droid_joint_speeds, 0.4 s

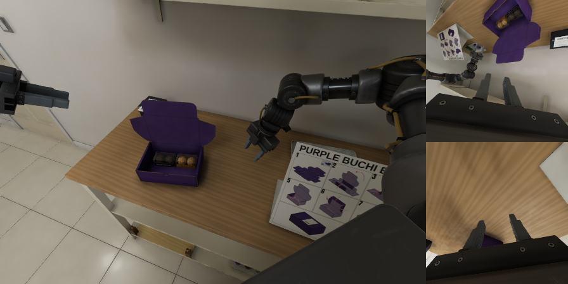R joints 94 58 -112 107 -57 -2 38, 505 -367 115, 16 19 -97, -97 -13 -18, 53. L joints 97 40 -77 83 -56 37 67, 619 138 420, 8 -84 -53, 100 9 0, 28. Torso joints 835. Base. Head -24 46. Camera 124 -32 672, 64 -28 -72, -40 -91 0

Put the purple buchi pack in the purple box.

[0.04, 0.24, -0.12, -0.46, -0.12, 0.34, -1.26, 0.52, 0.00, 0.00, 0.00, 0.00, 0.00, 0.00, 0.00, 0.75, -0.001, 0.000, 0.000, 0.000, 0.00, 0.00]
